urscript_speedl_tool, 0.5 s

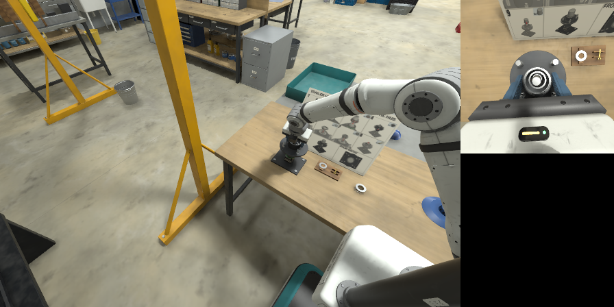R 296 647 634, 23 92 31, 81 0 -58, 59. Base. Camera 793, -1 75 66, 100 1 0

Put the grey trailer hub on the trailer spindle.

speedl(in_tool([-0.006, 0.000, 0.025, 0.00, 0.00, 0.00]), a=5)
rq_move(142)
set_base([0.000, 0.000, 0.000])
